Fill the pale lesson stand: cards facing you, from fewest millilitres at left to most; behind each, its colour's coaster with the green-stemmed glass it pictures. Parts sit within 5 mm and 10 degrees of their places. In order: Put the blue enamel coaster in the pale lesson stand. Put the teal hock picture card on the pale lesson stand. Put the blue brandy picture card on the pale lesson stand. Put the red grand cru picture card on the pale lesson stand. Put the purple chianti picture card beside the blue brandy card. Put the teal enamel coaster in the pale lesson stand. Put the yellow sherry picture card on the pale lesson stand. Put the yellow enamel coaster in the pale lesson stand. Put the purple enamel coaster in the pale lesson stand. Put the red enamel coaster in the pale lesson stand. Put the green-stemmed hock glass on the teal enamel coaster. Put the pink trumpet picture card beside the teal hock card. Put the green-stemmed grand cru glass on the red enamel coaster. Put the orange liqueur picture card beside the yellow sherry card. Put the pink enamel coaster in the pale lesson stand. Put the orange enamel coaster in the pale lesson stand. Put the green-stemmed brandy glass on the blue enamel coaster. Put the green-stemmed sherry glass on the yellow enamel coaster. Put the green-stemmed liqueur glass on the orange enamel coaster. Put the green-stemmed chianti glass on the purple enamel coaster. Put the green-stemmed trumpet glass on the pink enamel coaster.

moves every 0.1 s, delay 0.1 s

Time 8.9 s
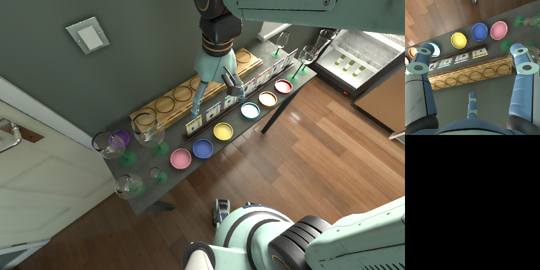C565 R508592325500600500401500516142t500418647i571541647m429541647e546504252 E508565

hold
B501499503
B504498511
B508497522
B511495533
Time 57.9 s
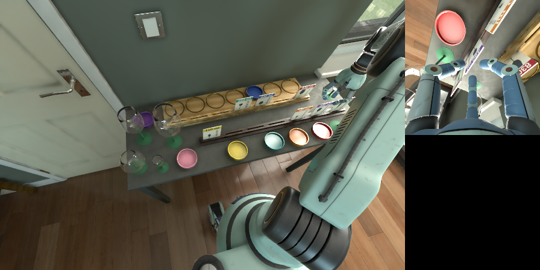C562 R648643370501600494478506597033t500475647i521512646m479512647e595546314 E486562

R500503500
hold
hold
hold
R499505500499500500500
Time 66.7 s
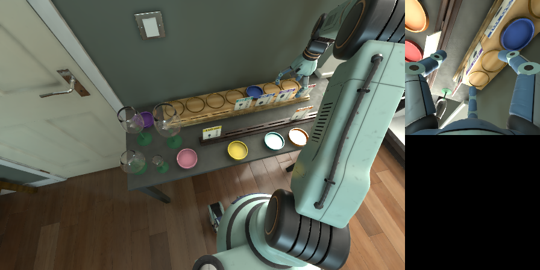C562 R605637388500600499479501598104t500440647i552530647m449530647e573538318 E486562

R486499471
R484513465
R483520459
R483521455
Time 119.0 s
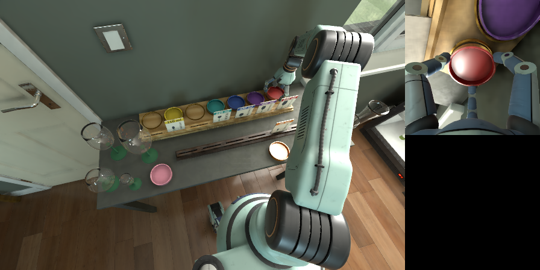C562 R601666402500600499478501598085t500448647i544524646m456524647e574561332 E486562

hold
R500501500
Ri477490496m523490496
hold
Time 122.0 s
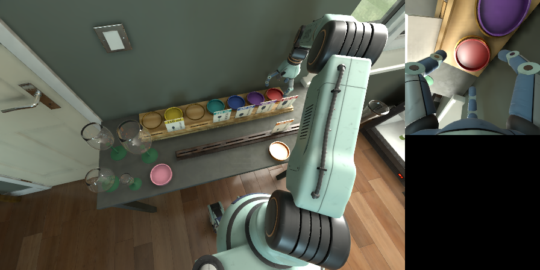C562 R602652402500600500478500598105t500439647i552530647m447530647e573555329 E486562

R510453486500498501500
R515456480499498500500
R518460475499498500500
R522466469500497500500
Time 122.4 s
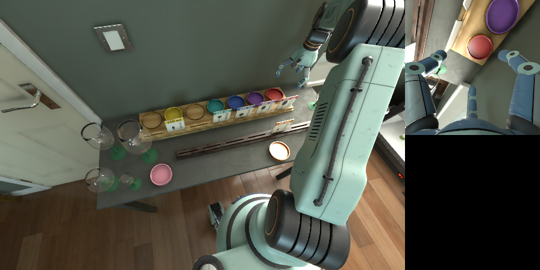C562 R607632394500600500476500597105t500439647i552530647m447530647e573542321 E486562

R524473465500496500500
R526479462499496500500
R527484461499497500500
R528488460499497500500
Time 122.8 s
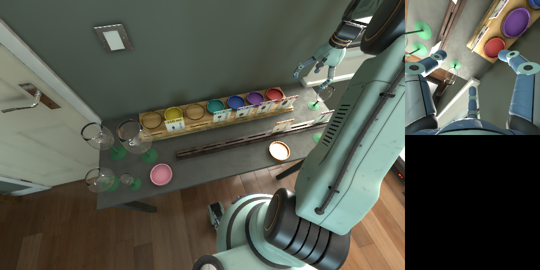C562 R617621378500600500471500596105t500439647i552530647m447530647e575530310 E486562

R529491459499496500500
R530493458499496500500
R530495458499497499500
R529497458499497499500
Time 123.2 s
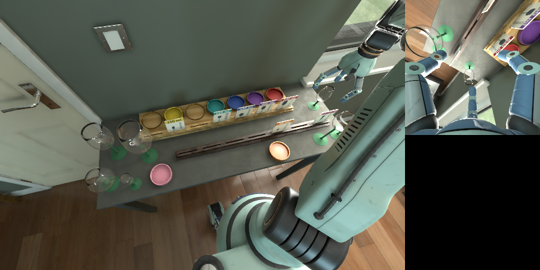C562 R629617360500600500466500594105t500439647i552530647m447530647e578522299 E486562

R528498459
R526501462500498500500
R523505467
R517509476
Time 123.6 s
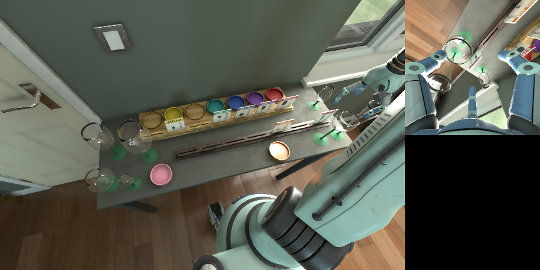C562 R641617342500600500462500593105t500439647i552530647m447530647e581519291 E486562

R511512486
R505512494
R501510498
R500508500
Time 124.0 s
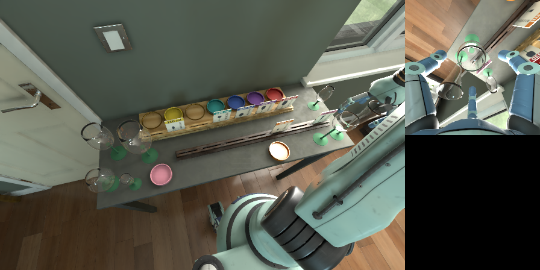C562 R645622337500600500462500593105t500439647i552530647m447530647e584519290 E486562

R499506500499499500500
hold
R500501500500500500500
hold
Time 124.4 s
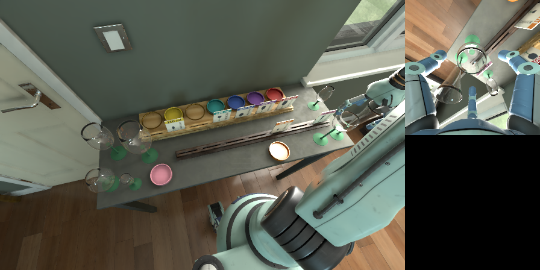C562 R645624336500600499462501592105t500439647i552530647m447530647e584520290 E486562

hold
R500506501t500506500i497498500m503498500
R500512501
R500518500i497498500m504498500
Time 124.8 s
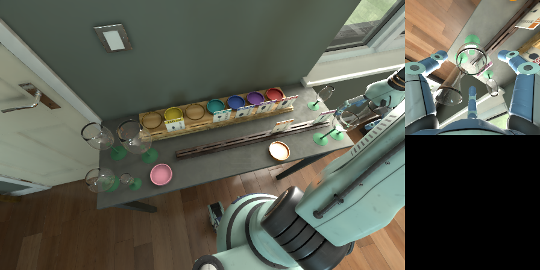C562 R645626337500600499462501592101t500443647i551530647m448530647e585520291 E486562

R500521500i497498500m504498500
R501519500t500501500i495497500m505497500
R500515500i498499500m502499500
R500510500t500504500i492496500m508496500
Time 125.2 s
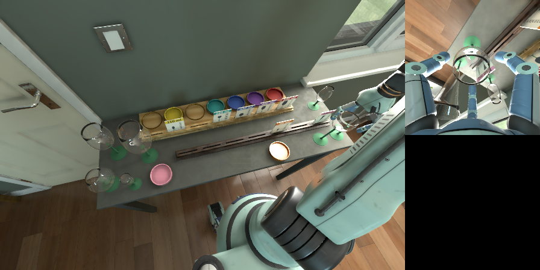C562 R645634337500600499462501592092t500446647i547527647m453527647e587523293 E486562

R500507500t500498500i500500499m500500499
R500504500t500499500i502501500m498501500
Ri504502500m496502500
hold
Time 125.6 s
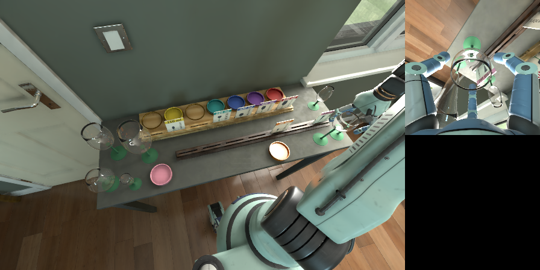C562 R645637337500600499462501592091t500445647i546527647m454527647e588524294 E486562

hold
Rt500506500i495497500m505497500
Rt500512500i490494500m510494500
Rt500512500i490494500m510494500
Rt500512500i490494500m510494500
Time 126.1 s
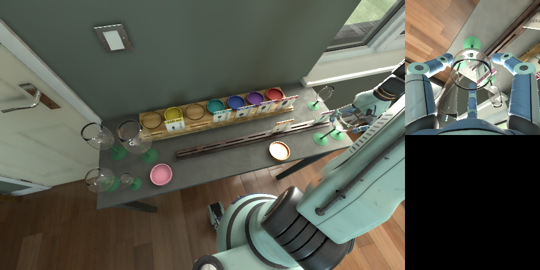C562 R645637337500600499462501592077t500454647i540523647m459523647e588524294 E486562

Rt500501500i498499500m502499500
Rt500505498i492496498m508496498
Rt500510497i486492496m514492496
Rt500513497i483490495m517490495
R500499500
R500493500i484491496
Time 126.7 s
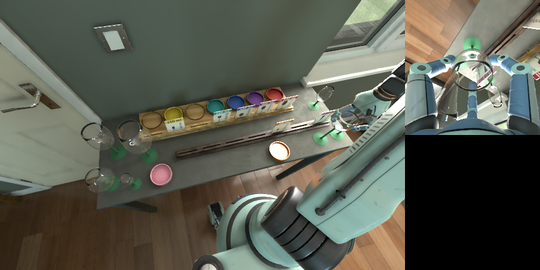C562 R645637337500600499462501592069t500458646i537521646m463521646e588524294 E486562

R500486500
R498476500
R495467501
R488458504500501500500
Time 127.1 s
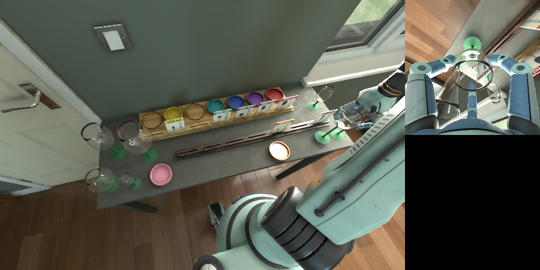C562 R644631337500600499462501592069t500457646i537521646m463521646e586522292 E486562

R481455507
R472458511500501500500
R464463513
R459470514500501500500
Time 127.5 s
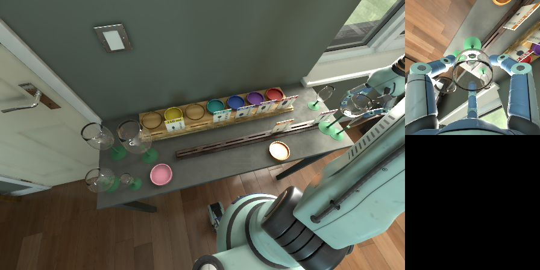C562 R636612340500600500463501593069t500457646i537521646m463521646e577515287 E486562

R456477515500502501500
R453483517500502501500
R452486518500502501500
R451490517500502501500
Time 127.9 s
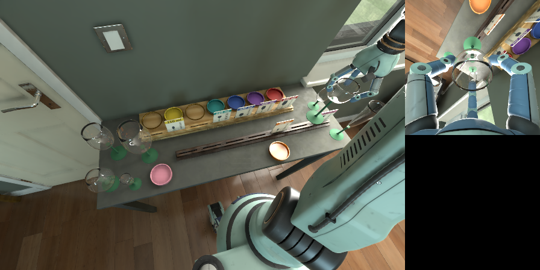C562 R617602347501600500465501594069t500457646i537521646m463521646e565510284 E486562

R450493517500502501500
R450496518500502500500
R450498518500502500500
R450500518500502501500
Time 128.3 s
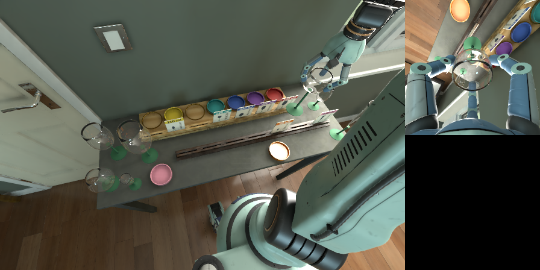C562 R596598355501600499468501595069t500457646i537521646m463521646e558509282 E486562

R450501518500503501500
R450502518
R450502518500502501500
R450502518501502501500
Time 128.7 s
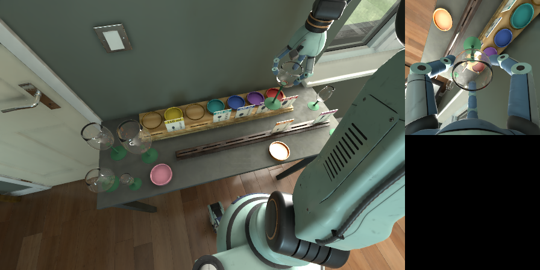C562 R574599363501600499471501596069t500457646i537521646m463521646e553509284 E486562

R450503517501502501500
R450505517500502501500m515490496
R450507518500502501500
R451510518500502501500
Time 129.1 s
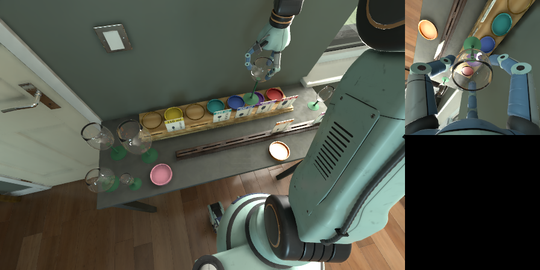C562 R552600372501600499475501597069t500457646i537521646m463521646e548511290 E486562

R451513517
R453519516501501501500
R458524515501501501500
R466530512
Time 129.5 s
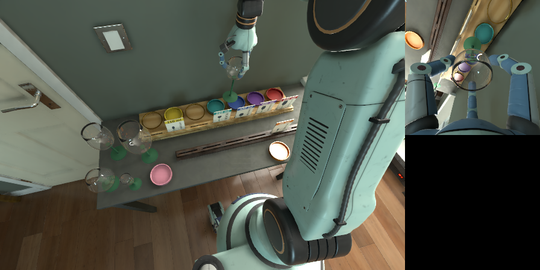C562 R531606380500600499477501597069t500457646i536521646m463521646e541517298 E486562

R475533509500501500500
R485530505
R494524502
R498517500
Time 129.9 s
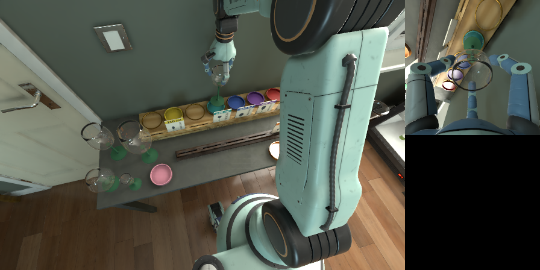C562 R520620384501600499478502598069t500457646i536521646m463521646e536523306 E486562

R500512500
R500508500
R500505500
R500502500
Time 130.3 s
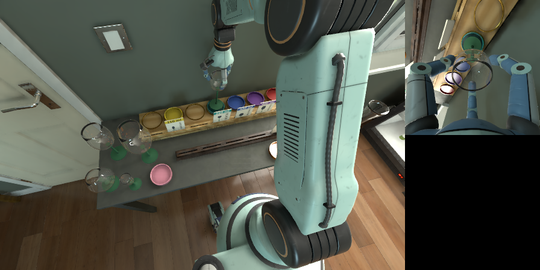C562 R519626384500600499478501598069t500457646i536521646m463521646e535525309 E486562

hold
hold
R500501500
R499502499501500501500
R499503499
